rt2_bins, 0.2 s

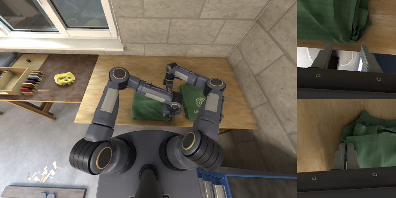R 543 -187 798, -24 2 -97, -97 7 25, 3. L 305 -161 853, 0 1 -100, -7 -100 -1, 55. Base. Head -2 61. Camera 39 -4 1581, 48 -2 -88, -4 -100 0

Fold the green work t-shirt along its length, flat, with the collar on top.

0 128 128 128 126 128 128 214 128 128 128 128 128 128 128 128 128 128 128 128
